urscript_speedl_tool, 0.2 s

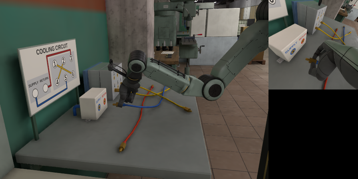R -77 379 940, -34 93 -13, 9 17 98, 4, tips 21 39 128, 25 70 130, 8 54 75, -13 51 68. Base. Camera 1277, -1 30 95, 100 3 0

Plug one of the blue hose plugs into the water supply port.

speedl(in_tool([0.101, 0.010, 0.066, -0.08, 0.02, 0.32]), a=5)
rq_move(255)
set_thumb([0.000, 0.000, 0.000])
set_index([0.000, 0.000, 0.000])
set_middle([0.000, 0.000, 0.000])
set_ring([0.000, 0.000, 0.000])
set_base([0.000, 0.000, 0.00])
